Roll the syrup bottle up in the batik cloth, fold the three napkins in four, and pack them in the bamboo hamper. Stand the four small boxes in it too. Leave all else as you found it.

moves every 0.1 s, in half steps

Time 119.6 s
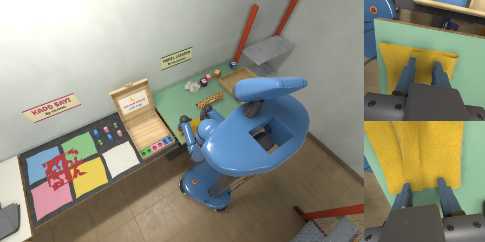C558 R570865479497600504447495584039e632821426 L519864448498600503447496585024e544821372

R498498501494500496475 L489498519496500495490
R500500500494500496500 L489498514496500497500
L495500509497500499500
hold
R500498500 L500500500
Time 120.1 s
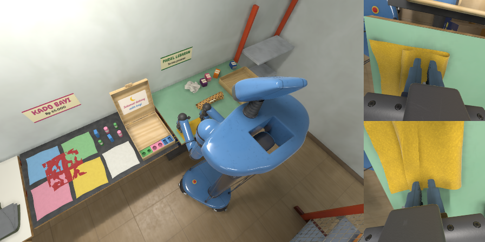C558 R570865480499600500447499585014e630821428 L517864452500600500447500585014e542820377

hold
hold
hold
R500502500 L500502500
R500506500 L500506500
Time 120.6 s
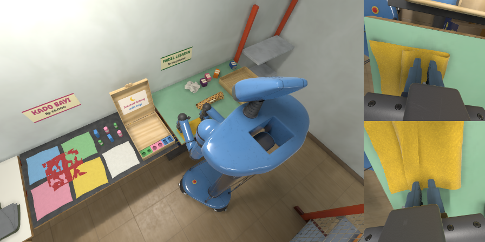C558 R570865480499600500447499584014e630821428 L517865451500600500447500585014e542820377

R500510500 L502510499
R500510500 L502510499
R502510499 L500510500
R502510499 L500510500
R500510500 L500510500
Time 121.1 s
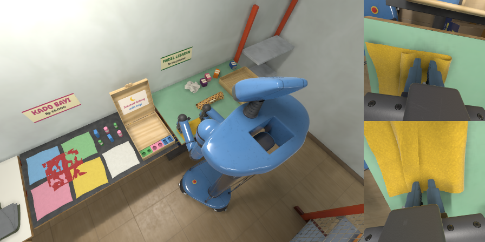C558 R570868480499600500447499584014e630821427 L517868451500600500447500585014e543820376

R500510500 L500510500
R500508500 L500506500
L500502500
hold
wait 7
R500502500 L501500502
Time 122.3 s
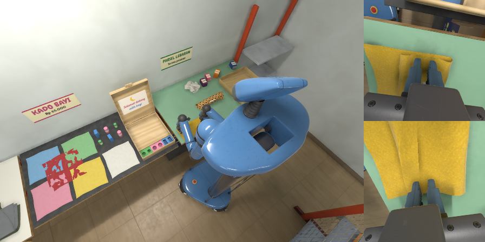C558 R570869480499600501447499584014e630821427 L517869451500600500447500585014e543820376

hold
L500502500
hold
R500502500
R499502498500500500505 L502500499500500500506
R501500497 L501500497
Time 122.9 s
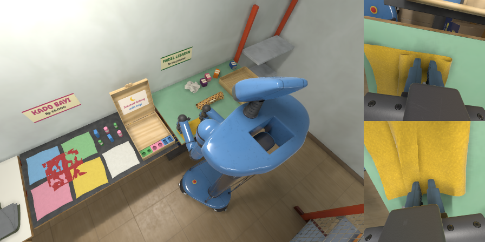C558 R570870480499600500447499584014e630821427 L517869452500600500447500585014e543820376

R503500496500500500510 L503500496500500500513
R503502496 L504500494
R502502495500500500515 L504500494500500500506
R504500494 L504500494
R504500494499500498505 L504500494500500500507
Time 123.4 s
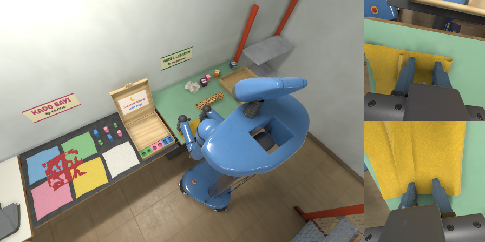C558 R571869478499600501446499584029e631821427 L518869450500600500447500585033e543821375

R505502496 L506500493
R505502496500500500505 L506500493500500500506
R504500494 L504500494
R504502494500500500505 L504500494500500500507
R505502496 L504500494
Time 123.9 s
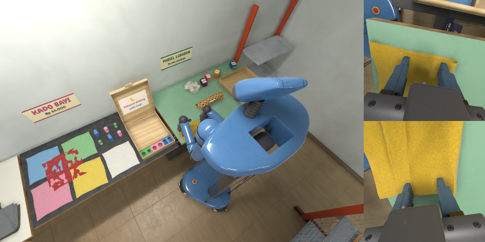C558 R572870477500600500446500584044e632821426 L519870449500600500447500585052e544821373

R505502496500500500505 L504500494500498500507
R502502495 L504500494
R502502495500500500505 L504500494500500500506
R505502496 L504500494
R505502496 L504498494
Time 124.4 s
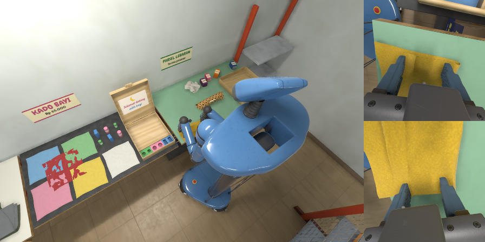C558 R573870476500600500446500584053e633821425 L520869447500600501446499584066e545821371

R503502496
R501504497 L501498497
L502500499
R501502497
hold
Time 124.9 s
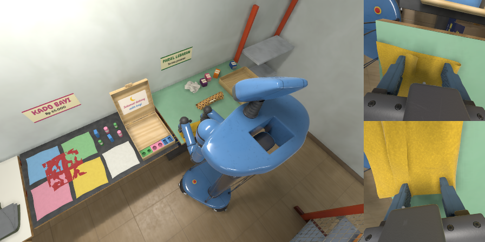C558 R573870475500600500446500584053e633821424 L521869446500600500446500584066e545821370

L498500501
hold
hold
hold
R500496500 L500492500
R500488500 L500486500
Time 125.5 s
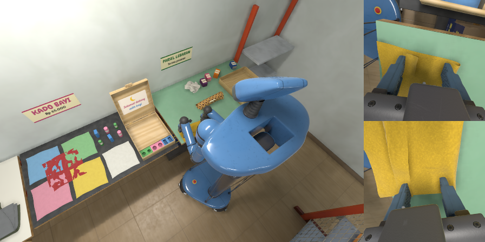C558 R573869475500600500446500584054e634821424 L521869446500600500446500584066e545821370

R500486500 L500486500
R500488500500500500490 L502490499497500499478
R504494494500500500485 L502492499
R507496488497500499473 L501496497497500499461
R509498487 L501500497496500497500
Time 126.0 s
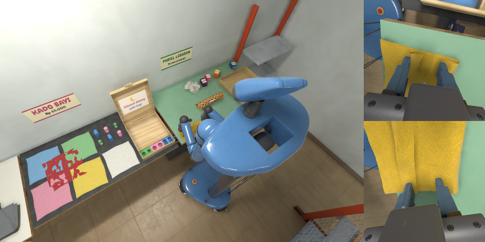C558 R574867474500600499446501584032e634821424 L521866446501600499446502584041e544821371

R507500490497500499500 L501500497
L501500497
R501502497 L501504497
R500506500 L500506500
R500508500 L500508500
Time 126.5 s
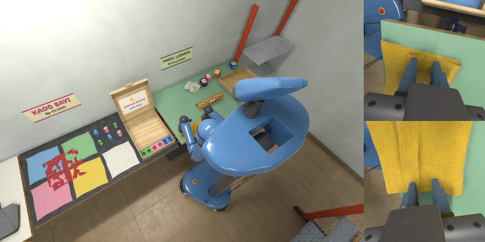C558 R575868473501600498446502584027e635821423 L521867446501600498446503584027e544821372

R500510500 L500510500
R500510500 L502512499
R500506500
hold
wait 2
R500502500 L500502500
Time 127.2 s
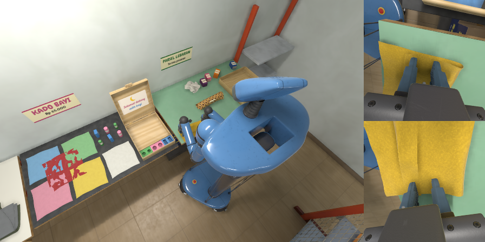C558 R575869473501600498446502584027e635821423 L521869445501600498446503584027e544821371

L500504500
R502502499 L500504500
L500504500
R500504500 L500506500
hold
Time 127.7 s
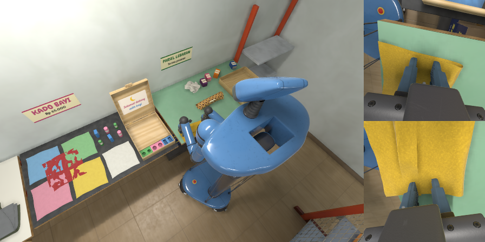C558 R575870473501600498446502584027e635821423 L521870446501600498446502584027e544821371

L499504498
R500504500500500500506 L500504500497500499505
hold
R499504503500500500511 L498506501500500500510
R497504504 L497506504
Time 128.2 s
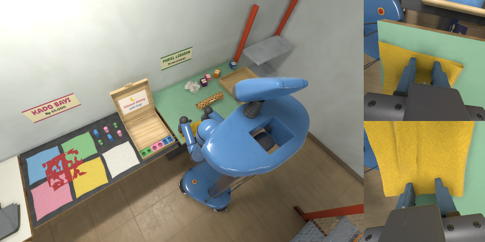C558 R575870473501600499447501584037e635821423 L521870446501600498446502584035e544821372

R496504506500500500506 L495504504500500500513
R494504507 L496504506
R494504507498500501506 L496506506499500498505
R494504507 L496506506
R497504508500500500506 L496504506497500499505
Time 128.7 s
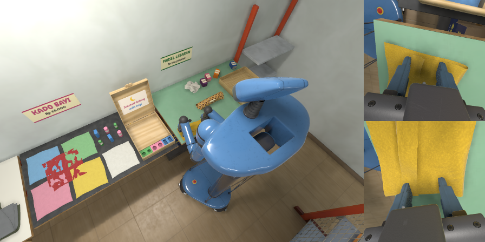C558 R574870474500600498446502584054e634821424 L520870447501600498446502584051e544821373

R495504509 L494504507
R495504509499500498506 L494506507500500500506
R494504507 L496506506
R496504506 L497504504
R498504505 L497504504
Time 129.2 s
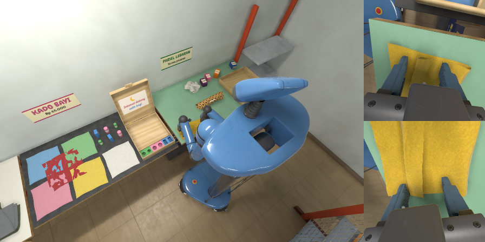C558 R573870476501600499446502584060e633821425 L519870448501600498446502584057e544821374

R498504505 L497504504
R497504504
hold
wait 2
R502504499 L503504496
R503504496 L507504490
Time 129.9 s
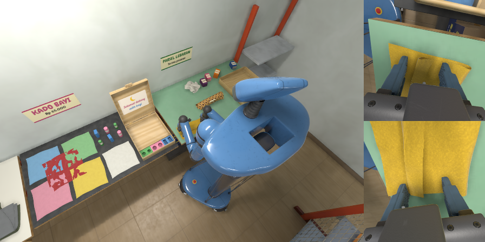C558 R573870476501600499446501584060e632821425 L520870448501600498446502584057e543821374

R504504494 L510504484
R505504491 L511502481
R505504491 L511502481
R506504493 L512502483
R506504493 L510502484
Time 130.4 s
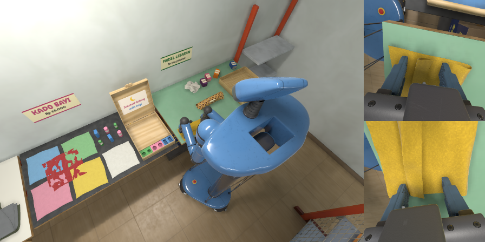C558 R574870474501600499446501584061e634821424 L522870444501600498446502584057e545821370

R506504493 L510502484
R505504491 L510502484
R505504491 L510502484
R505504491 L510502484
R506502493 L510502484
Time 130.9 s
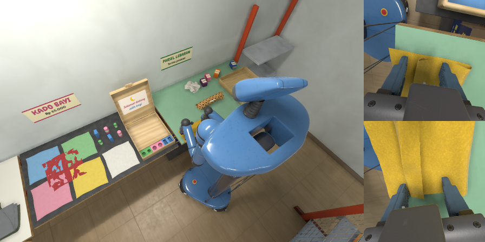C558 R575870473501600499446501584060e635821423 L525870440501600498446502584057e546821365

R506504493 L510502484
R504504494 L511502486
R504504494 L507502490
hold
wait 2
L501502497
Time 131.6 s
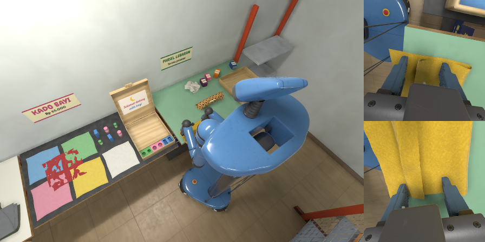C558 R575870472501600499446501584060e636821422 L526870437501600498446502584057e547821362

R503504496 L503502496
R504502494 L504502494
R504504494 L506502493
R504504494 L504502494
L501502497497500499497
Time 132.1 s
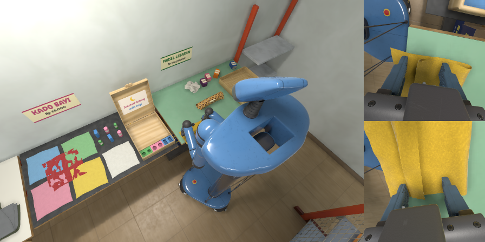C558 R576870471501600499446501584061e637821422 L527870436501600498446502584057e548821361

L502502499497500499509
hold
hold
hold
hold
